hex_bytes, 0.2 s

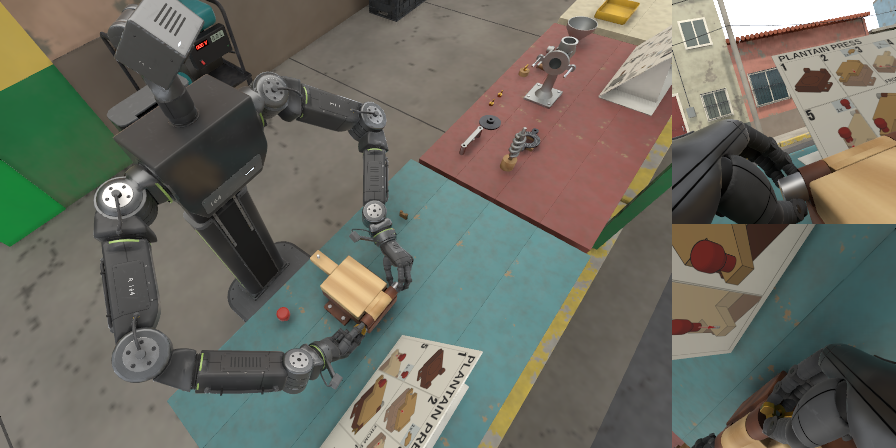R -19 853 233, 71 -1 71, 7 100 -6, 7, tips 13 28 105, 20 47 105, 5 49 105, -9 36 48, -19 35 43. L 80 851 344, -1 71 -70, -62 55 56, 18, tips 13 -23 104, 20 -54 105, 5 -53 105, -9 -36 47, -18 -35 43. Base. Camera 923, -8 84 54, 100 9 0

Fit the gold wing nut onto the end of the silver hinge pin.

800800800800800800FFF7E87C781C80D81A81580382F81A800800800800800800800800800800800800F6681879D7BE7F183D7E77F88287E7800800800800800800800800800
